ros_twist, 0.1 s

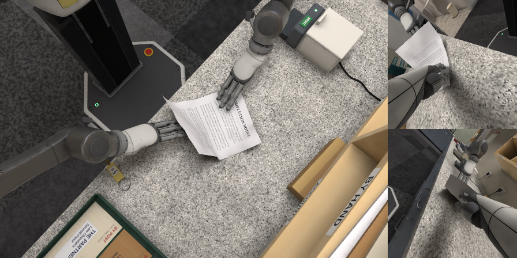R 417 -196 48, 18 -6 -98, 33 94 0, 39, tips 30 105 101, 29 155 105, 4 165 110, -19 156 105. L 501 157 6, 30 11 -95, 13 98 16, 39, tips 30 -105 101, 28 -155 104, 5 -166 110, -19 -156 105. Camera 623 -233 953, -15 17 -97, 75 66 -1

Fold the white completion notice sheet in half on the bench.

right_twist: {linear: {x: -0.034, y: -0.059, z: -0.074}, angular: {x: 0.13, y: 0.02, z: -0.01}}
right_gripper: {position: 0.040}
right_thumb: {thumb_x: 0.000, thumb_y: 0.000, thumb_z: 0.000}
right_index: {index_x: 0.000, index_y: 0.000, index_z: 0.000}
right_middle: {middle_x: 0.000, middle_y: 0.000, middle_z: 0.000}
right_ring: {ring_x: 0.000, ring_y: 0.000, ring_z: 0.000}
left_twist: {linear: {x: -0.004, y: -0.003, z: 0.016}, angular: {x: 0.00, y: 0.00, z: 0.00}}
left_gripper: {position: 0.039}
left_thumb: {thumb_x: 0.000, thumb_y: 0.000, thumb_z: 0.000}
left_index: {index_x: 0.000, index_y: 0.000, index_z: 0.000}
left_middle: {middle_x: 0.000, middle_y: 0.000, middle_z: 0.000}
left_ring: {ring_x: 0.000, ring_y: 0.000, ring_z: 0.000}
